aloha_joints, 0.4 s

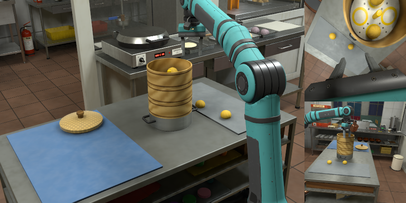R joints 20 8 69 0 102 22, 682 -223 276, 0 1 -100, 66 75 1, 59. Base. Camera -434 774 736, 75 -52 -42, -59 -81 -4
[0.347, 0.145, 1.210, 0.008, 1.785, 0.377, 0.53, 0.000, 0.000, 0.000]

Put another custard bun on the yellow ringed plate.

[0.400, 0.124, 1.426, -0.002, 1.587, 0.138, 0.53, 0.000, 0.000, 0.000]
